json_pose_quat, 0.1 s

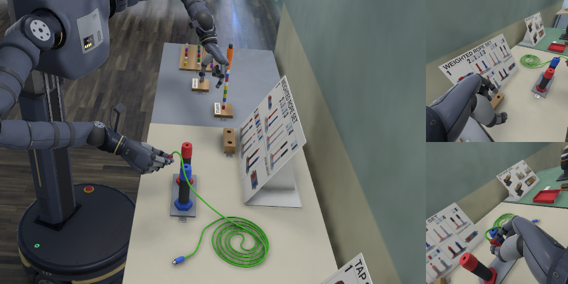R 496 -207 174, 55 70 -46, 79 -61 2, 2, tips 15 36 124, 16 60 125, 7 45 63, -10 43 56, -22 42 51. L 481 181 244, -8 -47 -88, -98 17 -1, 32, tips 14 -14 124, 15 -79 126, 6 -43 74, -10 -40 66, -22 -39 60. Base. Camera 930 -1209 1024, -23 78 -58, 93 34 9
{"right": {"position": [0.496, -0.207, 0.174], "rotation": [0.223, -0.765, -0.381, -0.470], "gripper": 0.002, "thumb": [0.015, 0.036, 0.124], "index": [0.016, 0.060, 0.125], "middle": [0.007, 0.045, 0.063], "ring": [-0.010, 0.043, 0.056], "little": [-0.022, 0.042, 0.051]}, "left": {"position": [0.481, 0.181, 0.244], "rotation": [0.185, 0.623, -0.743, 0.158], "gripper": 0.032, "thumb": [0.014, -0.014, 0.124], "index": [0.015, -0.079, 0.126], "middle": [0.006, -0.043, 0.074], "ring": [-0.010, -0.040, 0.066], "little": [-0.022, -0.039, 0.060]}, "base": [0.000, 0.000, 0.000]}

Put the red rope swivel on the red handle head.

{"right": {"position": [0.495, -0.180, 0.185], "rotation": [0.250, -0.732, -0.362, -0.520], "gripper": 0.000, "thumb": [0.016, 0.050, 0.119], "index": [0.018, 0.047, 0.120], "middle": [0.007, 0.045, 0.062], "little": [-0.022, 0.042, 0.050]}, "left": {"position": [0.481, 0.181, 0.243], "thumb": [0.015, -0.014, 0.124], "ring": [-0.010, -0.041, 0.066], "little": [-0.021, -0.039, 0.060]}}
